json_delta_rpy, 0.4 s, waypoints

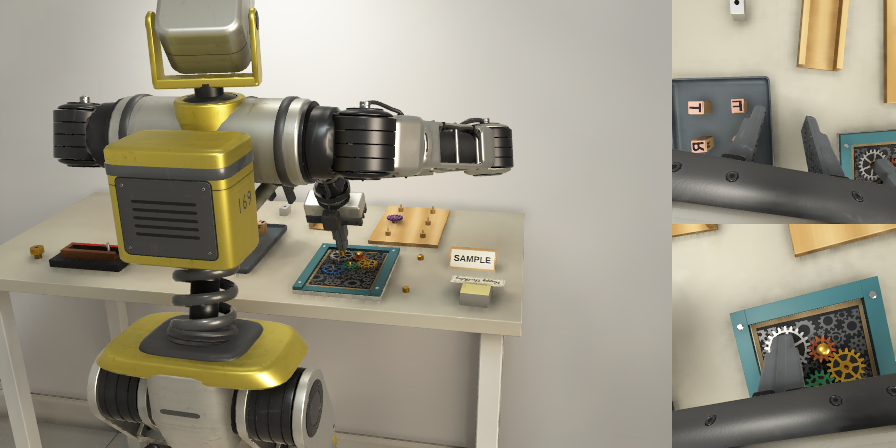R 396 -90 840, 40 0 -91, 0 -100 0, 0. L 480 65 905, 40 -10 -91, -24 -97 0, 40. Base. Camera -913 -451 1387, 90 26 -35, 26 -96 -3

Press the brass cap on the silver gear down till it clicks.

{"right": {"position": {"x": 0.4, "y": -2.5, "z": 6.3}, "rotation": {"roll": -0.2, "pitch": 1.0, "yaw": -0.1}}, "left": {"position": {"x": 1.8, "y": -0.2, "z": -0.5}, "rotation": {"roll": 0.0, "pitch": 0.2, "yaw": 0.0}}, "base": {"forward": 0.0, "left": 0.1, "turn_left": 0.0}}
